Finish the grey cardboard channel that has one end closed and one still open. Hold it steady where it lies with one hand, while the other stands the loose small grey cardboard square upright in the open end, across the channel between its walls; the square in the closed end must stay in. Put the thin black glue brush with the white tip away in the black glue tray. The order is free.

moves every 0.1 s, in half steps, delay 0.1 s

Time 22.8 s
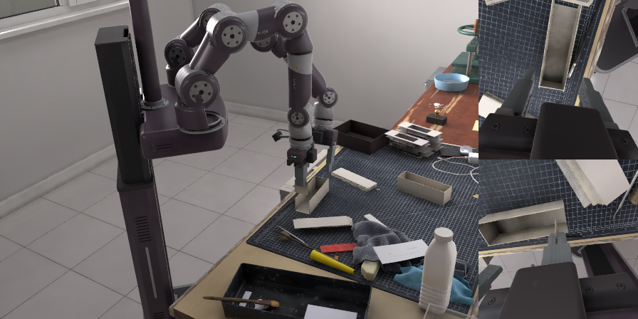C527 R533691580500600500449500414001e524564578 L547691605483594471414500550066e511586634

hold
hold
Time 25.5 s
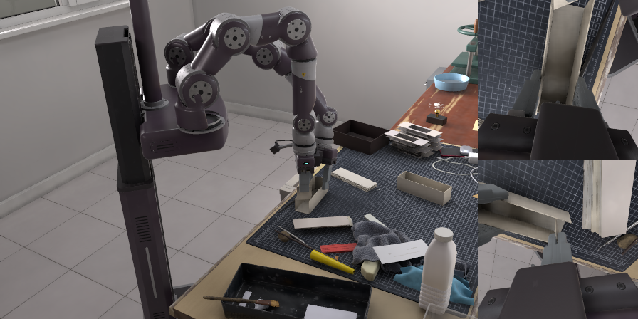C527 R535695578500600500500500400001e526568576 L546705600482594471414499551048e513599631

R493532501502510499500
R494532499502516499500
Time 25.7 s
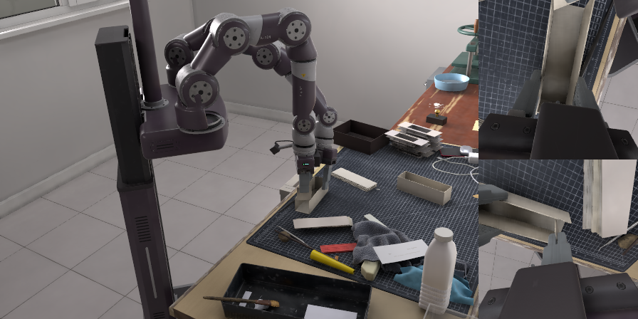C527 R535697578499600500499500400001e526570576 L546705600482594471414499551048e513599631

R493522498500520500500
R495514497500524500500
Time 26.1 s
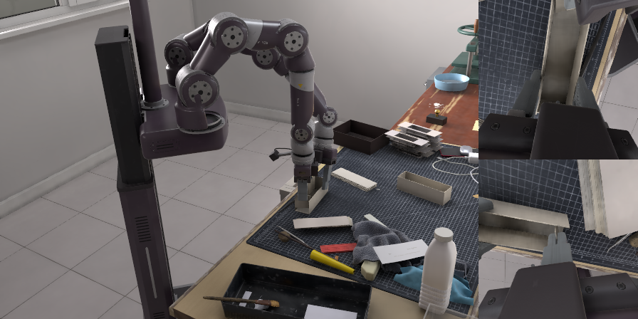C527 R534703577500600501484501401001e524576575 L546705600482594471414499551048e513599631

R495506497500526500500
R495504497500522500500
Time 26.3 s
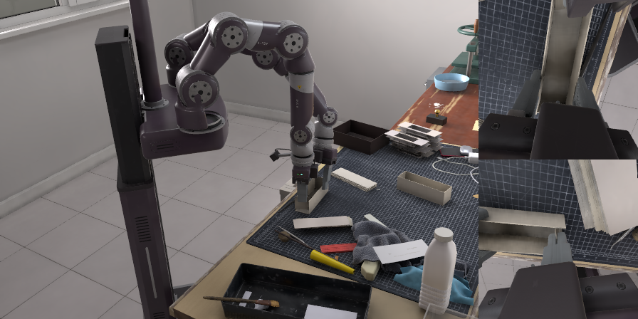C527 R534703577500600501473501404001e524577575 L546705600482594471414499551048e513599631

R496504498500516500500
R496504498500510500500
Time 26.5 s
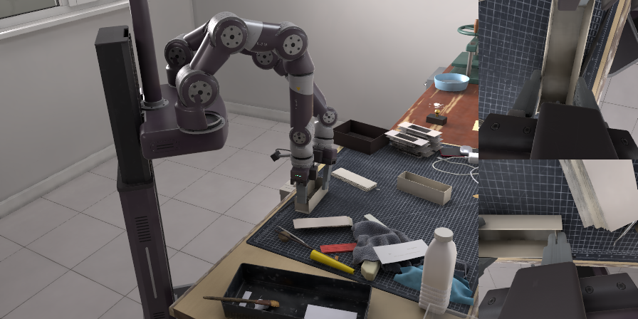C527 R533704576500600501465501406001e524578574 L546705600482594471414499551048e513599631

R497506500500508500500
R497504500499514498500
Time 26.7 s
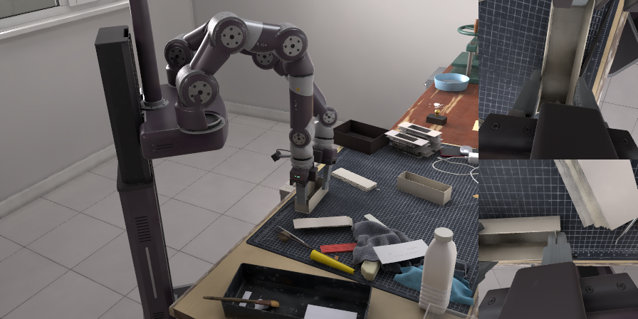C527 R533705576500600501461501408001e523578574 L546705600482594471414499552048e513599631

R497502500500520500500
R497504500500518500500
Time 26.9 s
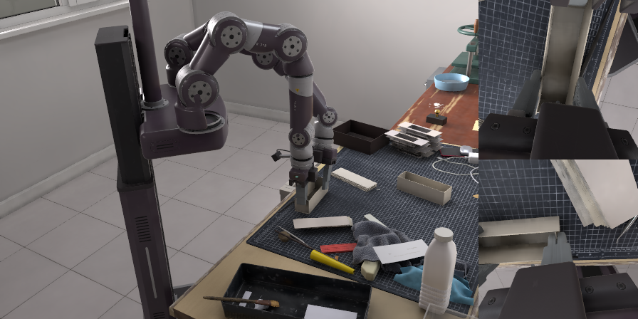C527 R533705576500600501456501410001e523579574 L546705600482594471414499551048e513599631

R497504500498514501500
R497504500498508501507
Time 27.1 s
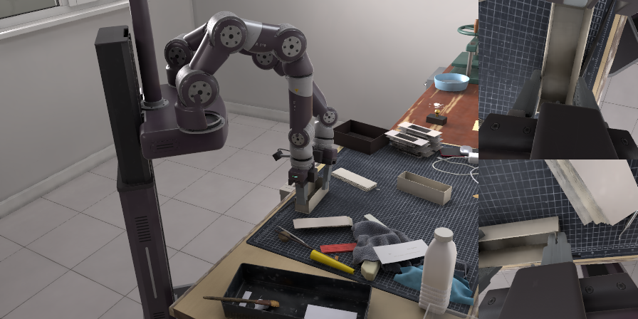C527 R533705576500600501451501413001e523579574 L546705600482594471414499552048e513600631

hold
R497504500500504500507
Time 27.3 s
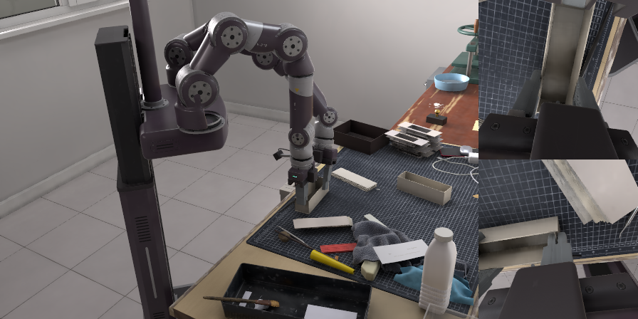C527 R533705576500600500449500414002e524578574 L546705600482594471414499552048e513600631

R497504500500502500507
hold
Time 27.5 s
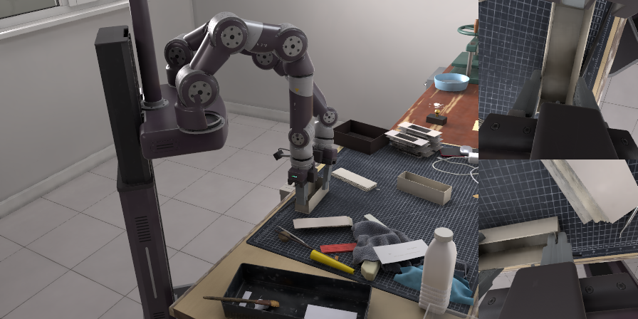C527 R533705576500600501448501414002e524579574 L546705600482594471414499552048e513600631

hold
R497504500500502500512
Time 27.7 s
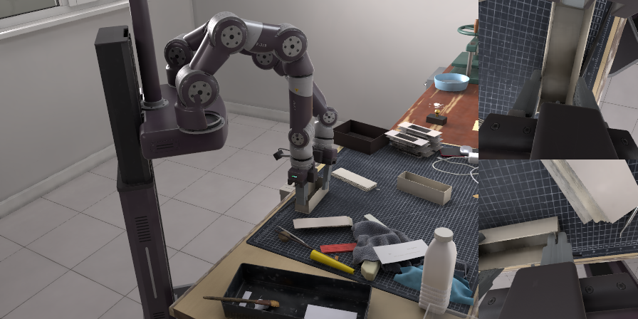C527 R533705576500600501448501414002e523579574 L546705600482594471414499551048e513600631

hold
hold
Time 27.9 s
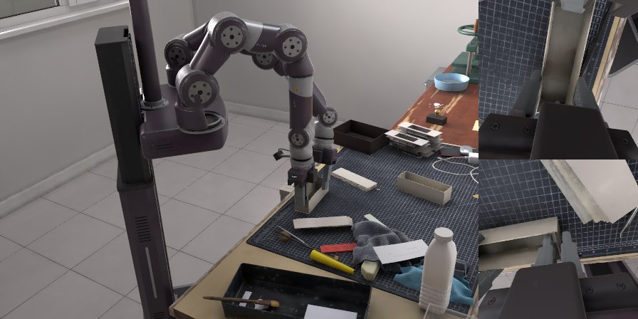C527 R533706576500600501448501415014e523579574 L546705600482594471414499551048e513599631

R497498500
hold
hold
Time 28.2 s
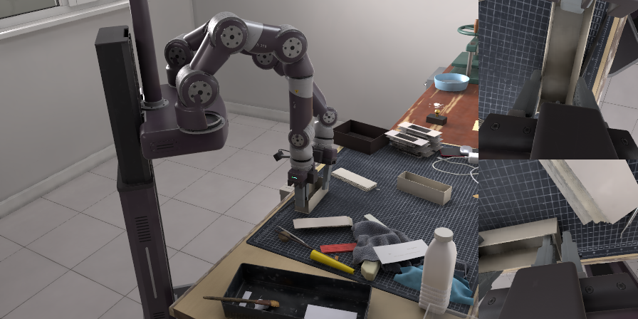C527 R533706576500600501448501415014e523579574 L546705600482594471414499551048e513599631

R498474501 L497498500500500500517
R496452501500496500512
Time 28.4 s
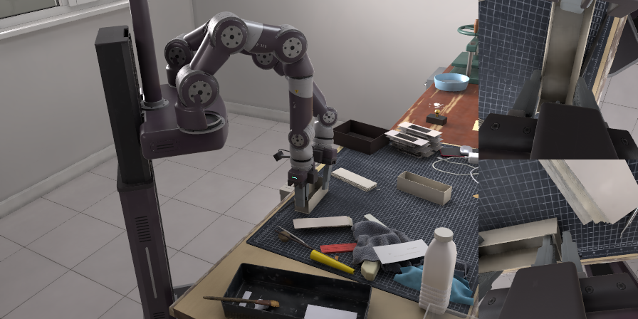C527 R533705576500600501448500415014e523579574 L546705600482594471414499551048e513599631

R489452506500478500500 L498498501
R486464511500458500500 L500494503
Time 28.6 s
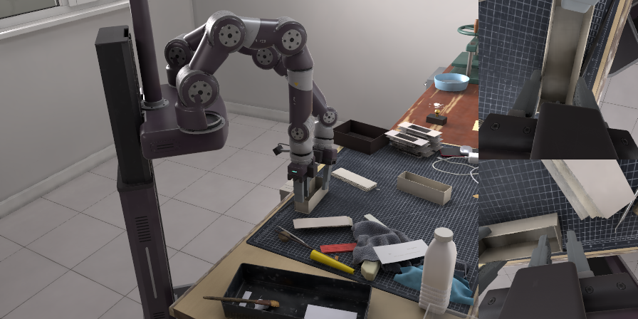C527 R533699576500600501451501413026e523574574 L546705600482594471414499551048e513599631

R481480515500442500500 L502476509
R480494516500434500500 L507454518
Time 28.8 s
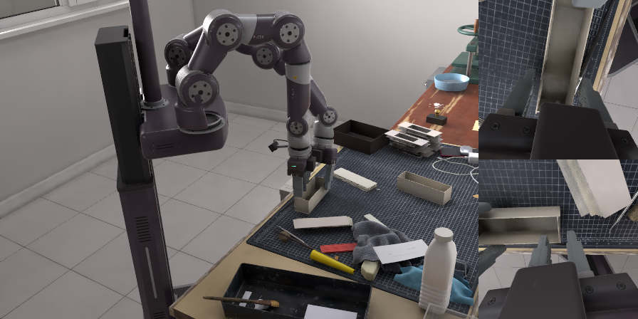C527 R531696577500600501468501405026e522570575 L546704600482594471414499551065e513599631

R478498518500430500500 L510434531
R478498518500430500500 L509424546
